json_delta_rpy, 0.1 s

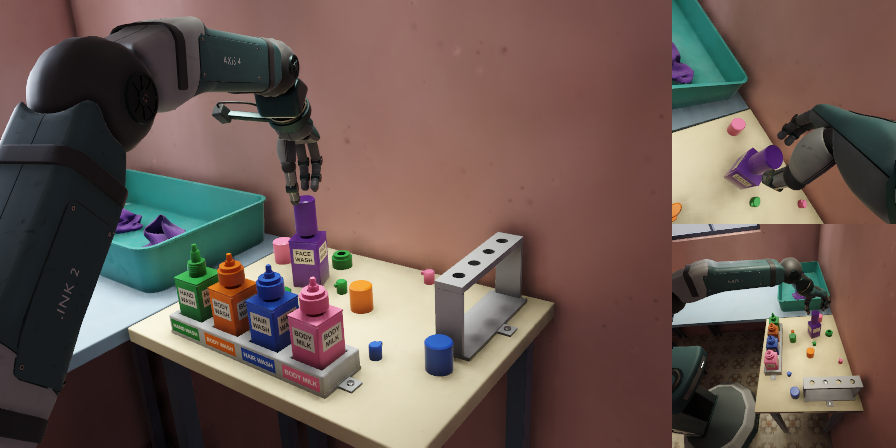R 711 271 967, 0 0 -100, 93 36 0, 53, tips 15 13 124, 24 80 126, 7 81 125. Base. Camera 7 -395 1269, 71 61 -35, 63 -78 -7

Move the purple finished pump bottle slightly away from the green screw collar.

{"arm": {"position": {"x": 0.1, "y": 0.1, "z": -3.1}}}
